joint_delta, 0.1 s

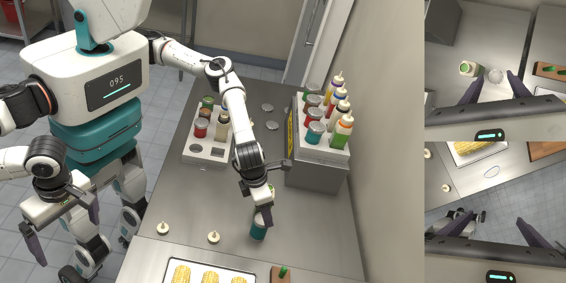R joints 108 76 -89 119 -77 104 -135, 360 -344 1058, 0 0 -100, 0 -100 0, 128. L joints 99 -2 -113 46 -88 82 -84, 645 94 967, 23 27 -93, 75 -66 -1, 68. Torso joints 388. Base. Camera 828 -559 1780, -39 64 -66, 80 59 11

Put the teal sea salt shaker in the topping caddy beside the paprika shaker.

L498503498508497494504500 B500500500
